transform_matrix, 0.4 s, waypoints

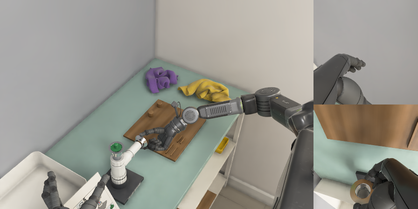R 594 -216 103, 69 72 5, 0 6 -100, 36, tips 15 11 124, 15 80 125, 7 44 70, -10 41 63, -21 40 57. L 484 279 521, 42 -89 17, -90 -43 -1, 96, tips 15 12 123, 21 -106 124, 4 -106 125, -13 -107 122, -28 -104 102. Base. Camera 139 614 1142, 32 -68 -66, -90 -44 2
right matrix: 0.721 0.004 0.693 0.594 -0.692 0.059 0.719 -0.216 -0.038 -0.998 0.045 0.103; gripper: 0.036; thumb: 0.015 0.011 0.124; index: 0.015 0.080 0.125; middle: 0.007 0.044 0.070; ring: -0.010 0.041 0.063; little: -0.021 0.040 0.057
left matrix: -0.085 -0.904 0.418 0.484 0.150 -0.427 -0.892 0.279 0.985 -0.013 0.172 0.521; gripper: 0.096; thumb: 0.015 0.012 0.123; index: 0.021 -0.106 0.124; middle: 0.004 -0.106 0.125; ring: -0.013 -0.107 0.122; little: -0.028 -0.104 0.102
base: 0.000 0.000 0.000

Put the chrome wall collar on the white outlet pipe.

right matrix: 0.713 -0.002 0.701 0.594 -0.700 0.052 0.712 -0.206 -0.038 -0.999 0.036 0.103; gripper: 0.021; thumb: 0.015 0.014 0.124; index: 0.015 0.077 0.125
left matrix: -0.086 -0.904 0.418 0.484 0.151 -0.427 -0.892 0.279 0.985 -0.014 0.173 0.521
